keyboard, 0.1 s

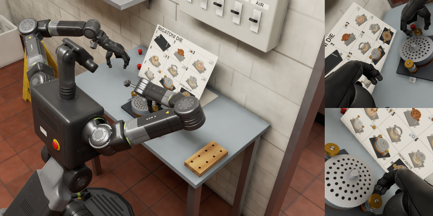R -36 1168 1301, 0 100 0, 50 0 87, 45, tips 15 17 124, 24 77 125, 6 77 125, -10 40 66, -22 39 59. L -221 1071 1501, 0 100 -1, -100 0 0, 56, tips 15 -11 124, 24 -82 125, 6 -82 125, -10 -40 66, -21 -39 60. Base. Camera 1245, 0 67 74, 100 0 0

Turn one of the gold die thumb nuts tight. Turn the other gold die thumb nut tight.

R> f1 x2 thumb 0 3 0 index 0 -2 -1 middle 0 -2 0 L> x1
